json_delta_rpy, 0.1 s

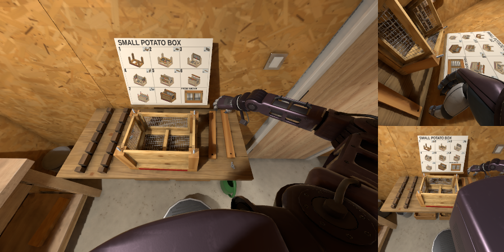R 514 -263 230, 39 -18 -90, 54 84 7, 36, tips 13 14 105, 17 63 105, 3 64 105, -10 64 102, -23 66 92. Base. Head -11 54. Camera 122 -18 701, 57 -11 -81, -20 -98 0

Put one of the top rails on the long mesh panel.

{"arm": {"position": {"x": 0.2, "y": -3.7, "z": -13.9}, "rotation": {"roll": 0.5, "pitch": 1.9, "yaw": 4.0}, "grip": 0.53, "thumb": {"thumb_x": 0.0, "thumb_y": -4.2, "thumb_z": 0.5}, "index": {"index_x": 0.1, "index_y": 5.6, "index_z": 0.0}, "middle": {"middle_x": 0.0, "middle_y": 5.1, "middle_z": 0.0}, "ring": {"ring_x": -0.1, "ring_y": 6.7, "ring_z": 0.7}, "little": {"little_x": 0.1, "little_y": 5.0, "little_z": 0.5}}}
